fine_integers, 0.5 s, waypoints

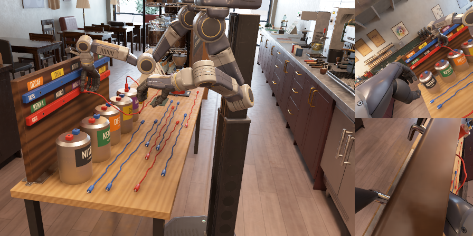R 589 -243 276, 23 35 -91, -37 -83 -41, 27, tips 16 25 125, 21 68 125, 4 68 126, -12 68 121, -28 70 109. L 285 268 395, 37 -30 -88, -78 41 -47, 26, tips 15 -26 125, 21 -67 125, 4 -68 125, -12 -68 121, -28 -70 109. Base. Camera 327 1263 734, -13 -92 -37, -99 12 4
58916,-24331,27566,-26666,5824,-2106,2725,1562,2546,12456,2109,6778,12525,388,6763,12553,-1220,6786,12126,-2775,6998,10932,28461,26844,39486,-14643,24860,-6942,2635,1533,-2627,12468,2093,-6735,12516,358,-6789,12542,-1228,-6820,12146,-2755,-6963,10915,0,0,0

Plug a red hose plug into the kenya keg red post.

57625,-24655,29995,-26735,5474,-2016,2654,1540,2577,12460,2126,6713,12534,392,6751,12556,-1242,6791,12103,-2770,7011,10929,28477,26889,39469,-14650,24865,-6946,2665,1492,-2543,12493,2086,-6776,12523,398,-6796,12455,-1253,-6855,12108,-2707,-7034,10873,-3,1,0
